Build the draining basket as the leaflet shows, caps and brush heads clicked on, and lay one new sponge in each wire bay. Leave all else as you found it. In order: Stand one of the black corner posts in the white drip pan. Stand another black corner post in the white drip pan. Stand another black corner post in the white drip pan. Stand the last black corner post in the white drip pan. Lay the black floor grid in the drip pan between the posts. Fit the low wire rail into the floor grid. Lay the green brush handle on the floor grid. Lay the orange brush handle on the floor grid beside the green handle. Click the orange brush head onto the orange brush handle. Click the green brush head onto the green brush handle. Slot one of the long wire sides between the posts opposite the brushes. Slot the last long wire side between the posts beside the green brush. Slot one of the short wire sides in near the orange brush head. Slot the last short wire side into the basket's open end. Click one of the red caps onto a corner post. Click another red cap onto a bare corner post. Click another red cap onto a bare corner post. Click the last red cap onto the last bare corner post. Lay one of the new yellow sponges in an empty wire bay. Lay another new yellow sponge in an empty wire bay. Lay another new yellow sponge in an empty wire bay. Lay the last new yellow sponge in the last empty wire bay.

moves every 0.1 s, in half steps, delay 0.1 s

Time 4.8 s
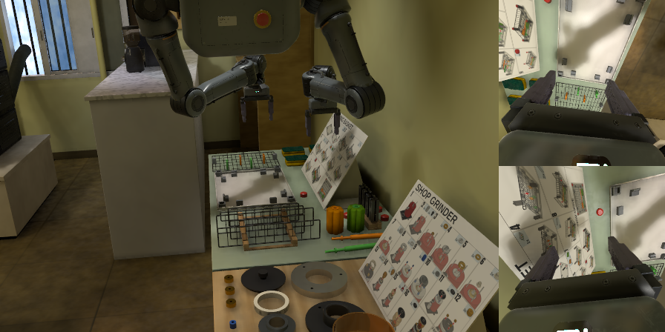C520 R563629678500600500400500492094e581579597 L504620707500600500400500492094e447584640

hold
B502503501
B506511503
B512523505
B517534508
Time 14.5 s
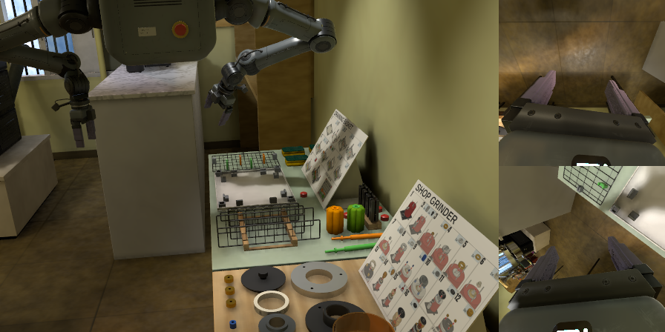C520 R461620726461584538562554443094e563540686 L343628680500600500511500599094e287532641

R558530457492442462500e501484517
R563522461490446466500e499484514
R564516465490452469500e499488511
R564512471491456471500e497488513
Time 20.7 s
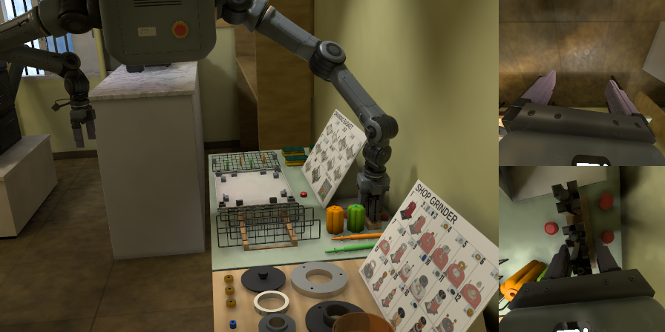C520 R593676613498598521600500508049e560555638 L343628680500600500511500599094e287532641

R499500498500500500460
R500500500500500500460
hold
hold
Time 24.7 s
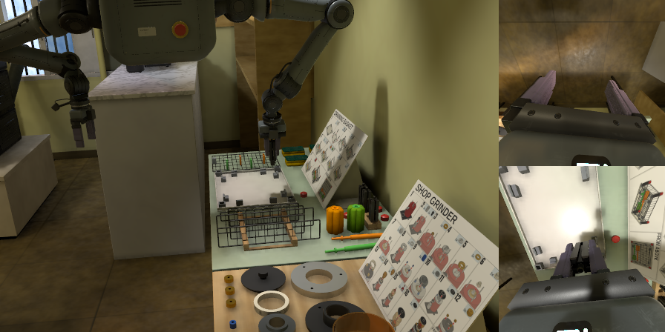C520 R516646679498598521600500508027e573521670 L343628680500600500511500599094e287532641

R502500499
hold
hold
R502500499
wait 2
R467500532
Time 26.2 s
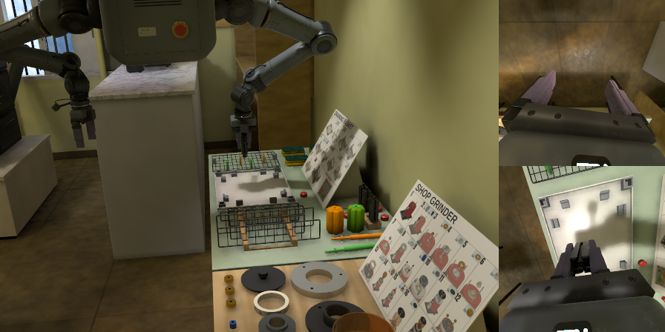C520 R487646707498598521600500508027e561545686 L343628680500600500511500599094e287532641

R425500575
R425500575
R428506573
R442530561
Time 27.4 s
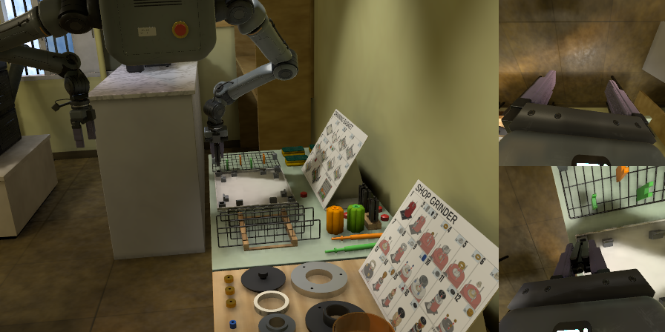C520 R460666735498598521600500508027e531567702 L343628680500600500511500599094e287532641

hold
hold
hold
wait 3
R500510500
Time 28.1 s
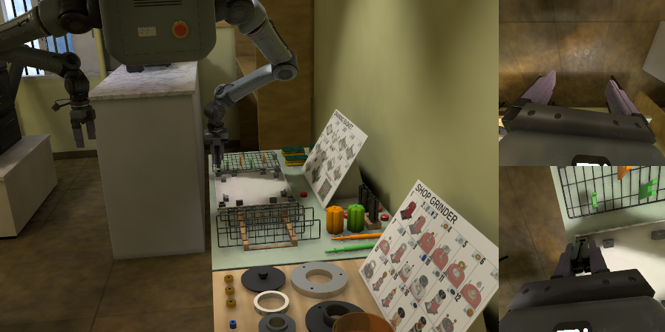C520 R461667734498598521600500508027e531567702 L343628680500600500511500599094e287532641

R500518500500498500500
R499518498
R500514500
R500512500
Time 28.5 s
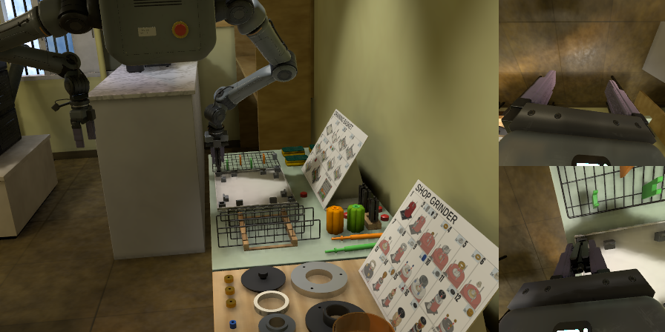C520 R461670734498598521600500509027e530568702 L343628680500600500511500599094e287532641

R500510500
R500506500
hold
hold
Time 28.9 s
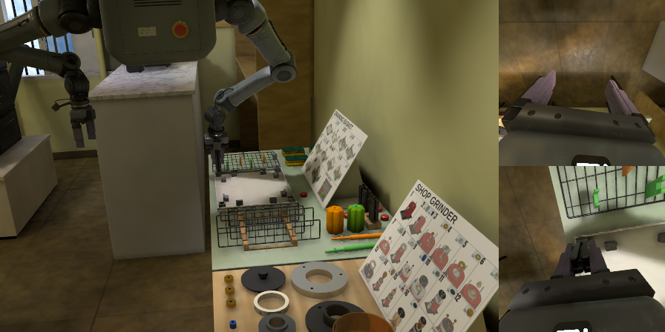C520 R460672735498598521600500509027e529568702 L343628680500600500511500599094e287532641

R502508499
R502514499
R502516499
R502518499
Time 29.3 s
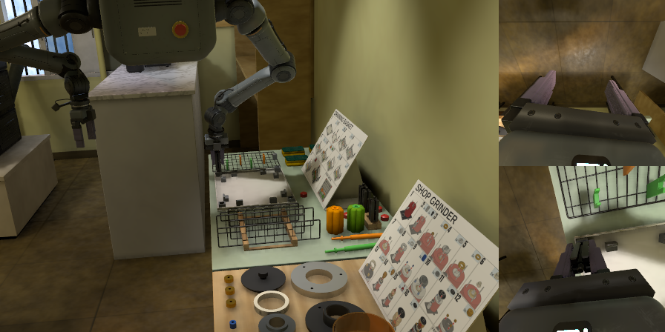C520 R460673735498598521600500509027e529568702 L343628680500600500511500599094e287532641

R502520496
R502522496
R502522496
R503520495
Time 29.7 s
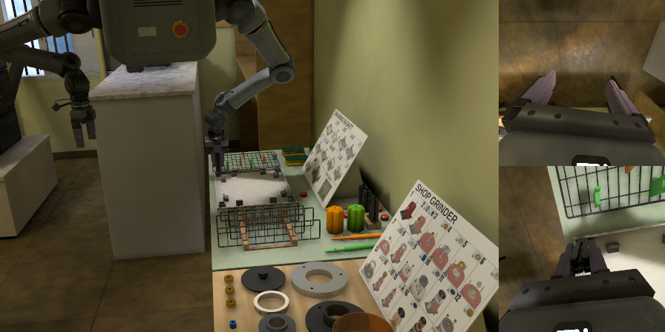C520 R460675735498598521600500509027e528569702 L344628680500600500511500599094e287532641

R503516495
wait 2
R502508496
R502502499500500500513
R502500499
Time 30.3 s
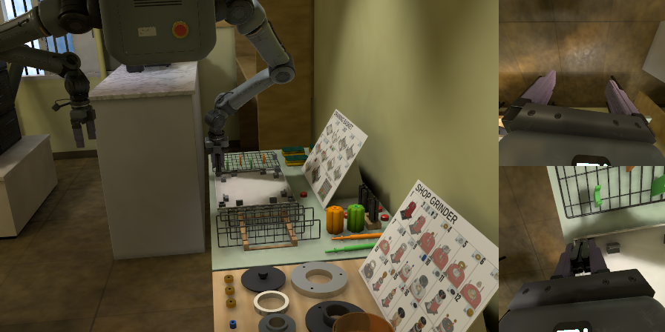C520 R460676735498598521600501509027e528569702 L343628680500600500511500599094e287532641

hold
hold
hold
hold
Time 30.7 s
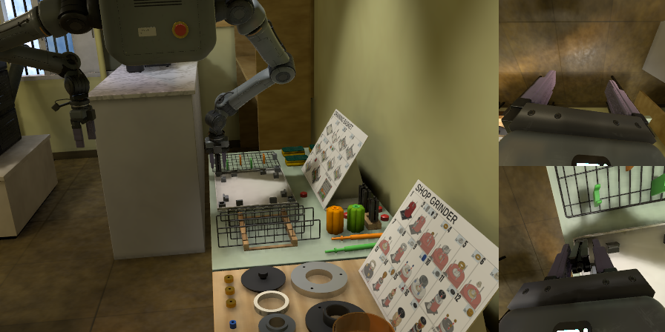C520 R461676734498598521600500509040e528569702 L343628680500600500511500599094e287532641

R498496501
R500482500
R500466500
R501454502
R500450500500500500508
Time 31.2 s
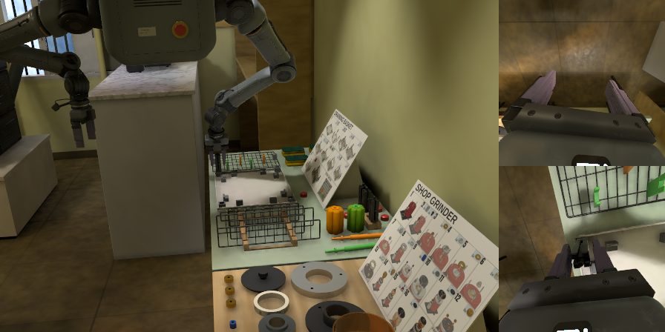C520 R461672734498598521600500509040e530568702 L343628680500600500511500599094e287532641

R499452493499498498500
R501458479499494498500
R502472449499488498500
R507488417496482495500
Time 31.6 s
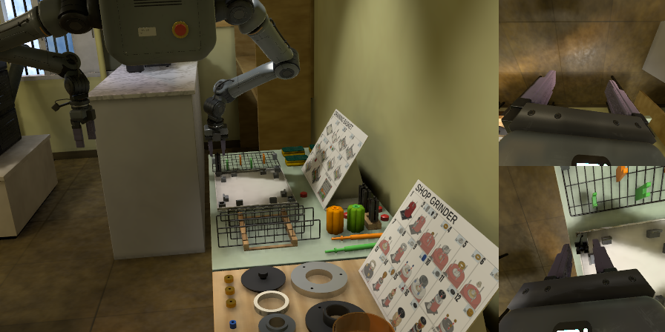C520 R460661732497598521599500511041e533565702 L343628680500600500511500599094e287532641

R513494399496478495500
R518494397498476494500e530490480
R538494401498474494500
R554494409496474495500
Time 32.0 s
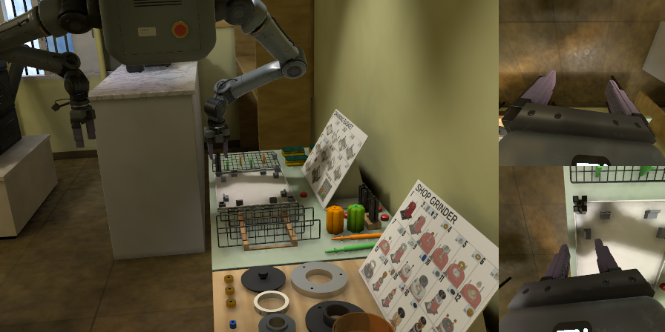C520 R463658712498598519596497527048e539564698 L343628680500600500511500599094e287532641

R572496417496474495500
R580496427496474495500
R585496433497476497500
R585496433497476497500
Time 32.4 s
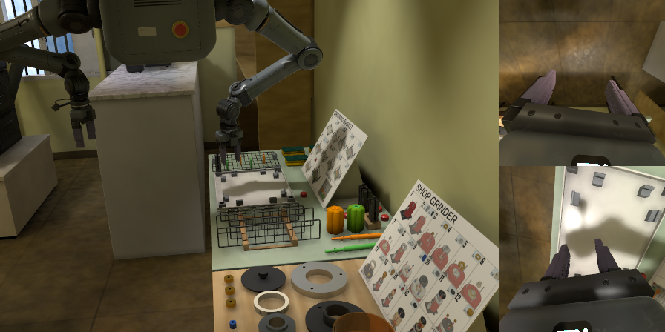C520 R478657693498599516589494546048e552554691 L343628680500600500511500599094e287532641

R586494432497474497500
R585494433497474497500
R585496433497476497500
R583496434497476497500
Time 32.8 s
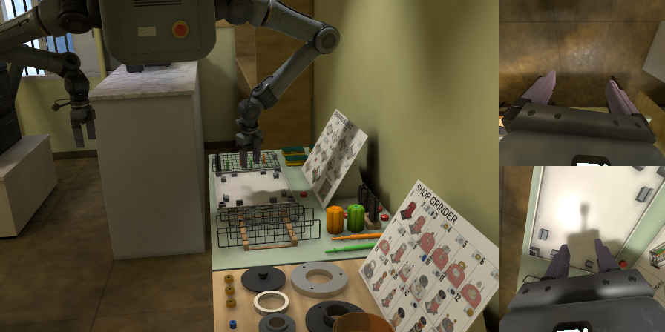C520 R497656678498599513578493562048e564540681 L343628680500600500511500599094e287532641

R585496433497474497500
R580496439497476497500
R549496462499486498500
hold
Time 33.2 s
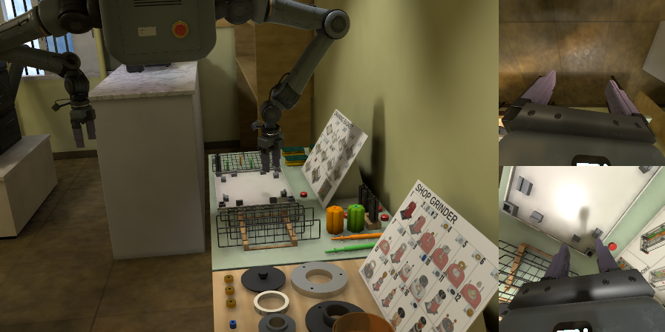C520 R516655663499599510565493576048e570530673 L344628680500600500511500599094e287532641

hold
hold
hold
hold
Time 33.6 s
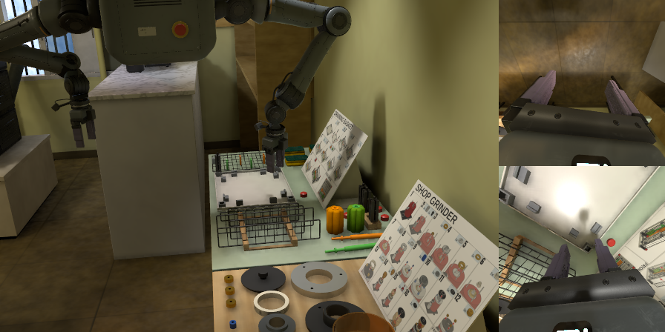C520 R518655662498599510564493577048e571529672 L343628680500600500511500599094e287532641

hold
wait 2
R537498472499488498500
R574496442497478497500
R589494429497476497500
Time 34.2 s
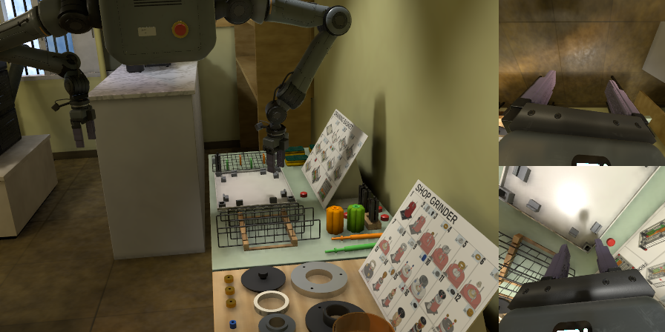C520 R520655660498599510561493579048e571527671 L343627681500600500511500599094e287532641

R586496432496474498500
R585496433496474498500
R586494432497476500500
R586494432499476498500
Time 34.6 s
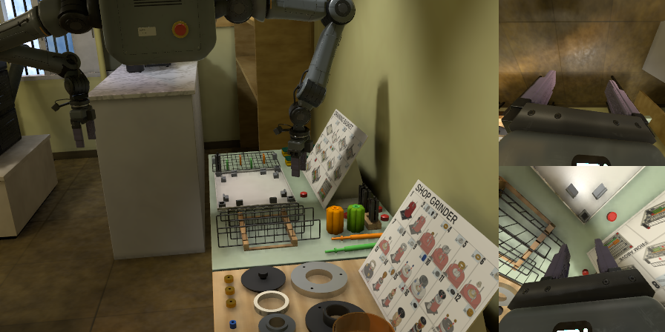C520 R542653642498600507542495591048e573520666 L343628680500600500511500599094e287532641

R585496430497476497500
R583496431496476498500
R585494433496476498500
R585494433497474497500
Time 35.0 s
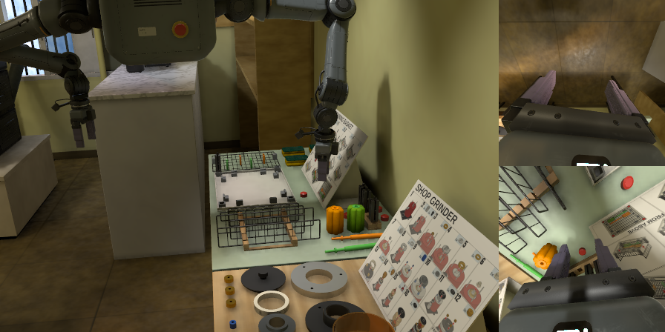C520 R559653629498600505526496596048e573520665 L343628680500600500511500599094e287532641

R585496433497474497500e499524480
R585496433496476498500e498530476
R589494429496476498500e494542477
R577496439499478498500e491544474
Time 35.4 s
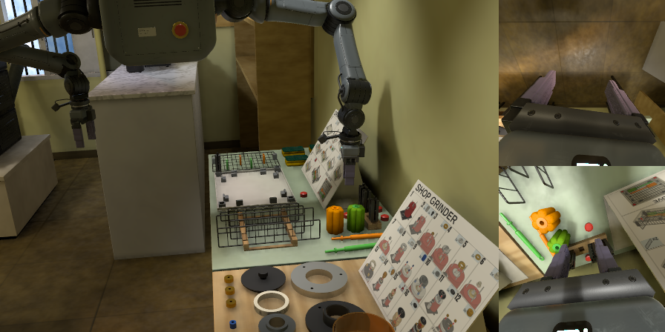C520 R578651614499600502507498600048e573526662 L343628680500600500511500599094e287532641

R562500449499482498500
R542510466499488498500
R523520484499494498500
R508526494
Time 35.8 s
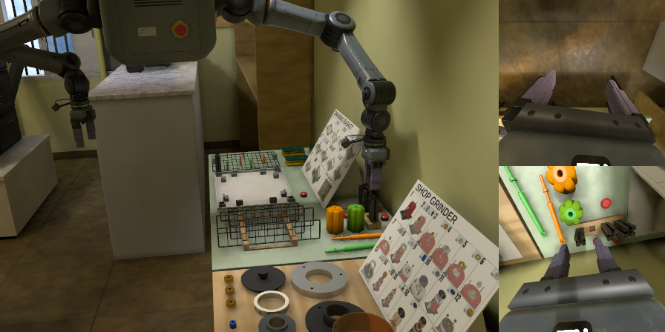C520 R592652603499600501493499600048e571535656 L344628680500600500511500599094e287532641

R502526499
R500516500
hold
hold
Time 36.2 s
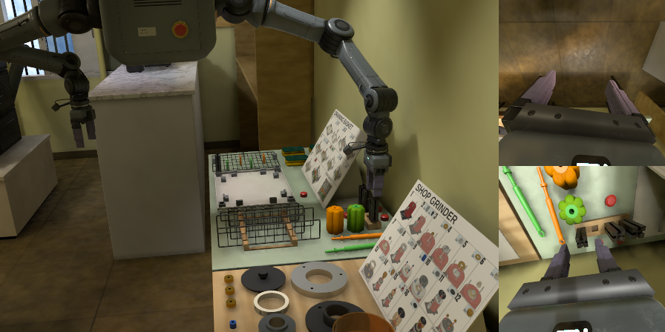C520 R593657602500600500492500600048e570539653 L343628680500600500511500599094e287532641

hold
hold
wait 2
R501518502500498500500
R501536502
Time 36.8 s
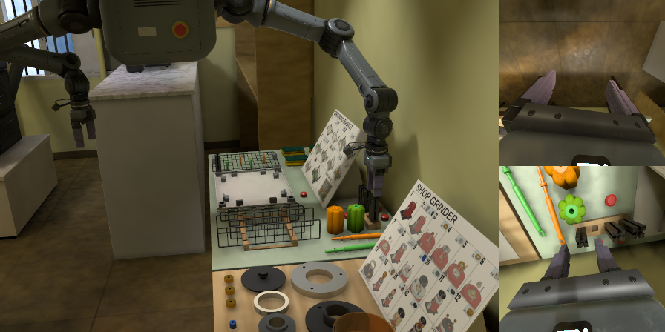C520 R593657602500600500492500600048e570539654 L343628680500600500511500599094e287532641

R500546500
R502550499
R502552499
R499548498
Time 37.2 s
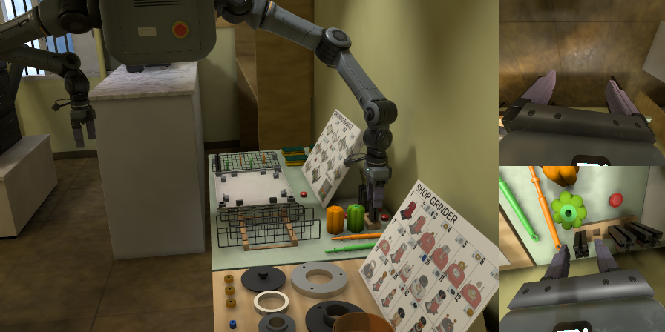C520 R593668602500600500492500600048e567546650 L343628680500600500511500599094e287532641

R498538501
R500528500
R502514499
R502504499
